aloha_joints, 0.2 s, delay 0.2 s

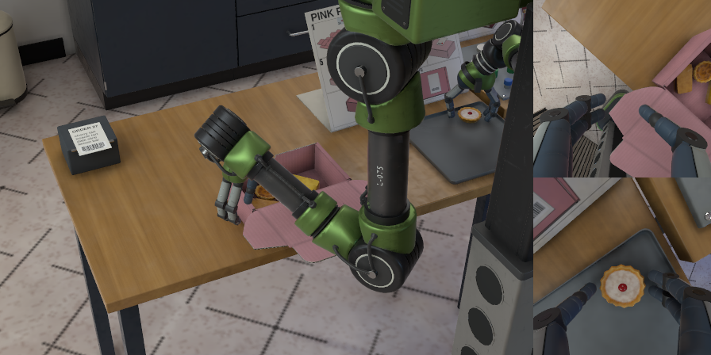R joints 28 20 70 40 -84 89, 589 -408 822, 9 -5 -99, -51 -86 0, 71, tips 0 -45 146, 12 44 147, -12 44 146. L joints 35 -12 132 43 -110 108, 362 328 960, 6 4 -100, 57 -82 0, 45, tips 0 32 145, 12 -30 146, -12 -30 146. Torso joints 676. Base. Camera -792 810 2009, 71 -33 -62, -43 -90 -1
[0.604, -0.204, 2.303, 0.748, -1.912, 1.879, 0.36, 0.000, 0.032, 0.145, 0.012, -0.030, 0.146, -0.012, -0.030, 0.146, 0.481, 0.357, 1.221, 0.695, -1.461, 1.549, 0.56, 0.000, -0.045, 0.146, 0.012, 0.044, 0.147, -0.012, 0.044, 0.146, 0.676, 0.000, 0.000, 0.000]

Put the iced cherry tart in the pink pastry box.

[0.602, -0.203, 2.303, 0.748, -1.912, 1.881, 0.36, 0.000, 0.032, 0.145, 0.012, -0.030, 0.146, -0.012, -0.030, 0.146, 0.482, 0.357, 1.215, 0.696, -1.457, 1.543, 0.53, 0.000, -0.041, 0.146, 0.012, 0.040, 0.147, -0.012, 0.039, 0.147, 0.676, 0.000, 0.000, 0.000]
